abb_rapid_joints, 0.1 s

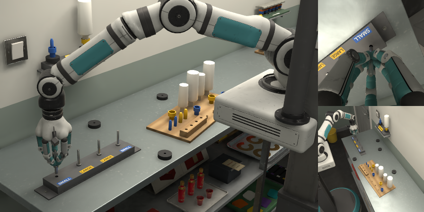R joints -47 65 62 0 53 47, 531 500 90, 0 0 -100, 100 0 0, 1, tips 0 -9 146, 9 -3 147, 5 7 147, -4 6 148, -8 -3 147. Torso joints 820. Base. Camera -490 1265 865, 57 -70 -42, -76 -64 4
MoveAbsJ [-46.7,64.6,61.9,0.0,53.4,46.6], vmax, fine, tool0;
g_MoveTo 1.1;
Set_thumb [0.0,-9.4,146.4];
Set_index [8.9,-3.2,146.8];
Set_middle [5.0,6.8,146.5];
Set_ring [-4.4,6.5,148.2];
Set_little [-8.1,-2.5,146.7];
Set_torso [819.6];
Set_base [0.0,0.0,0.0];

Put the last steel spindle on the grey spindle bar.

MoveAbsJ [-46.6,65.2,61.4,0.0,53.1,46.5], vmax, fine, tool0;
g_MoveTo 21.9;
Set_thumb [0.0,12.1,132.0];
Set_index [-19.0,5.8,124.0];
Set_middle [-12.1,-16.1,124.6];
Set_ring [16.3,-20.7,121.2];
Set_little [20.6,4.7,122.9];
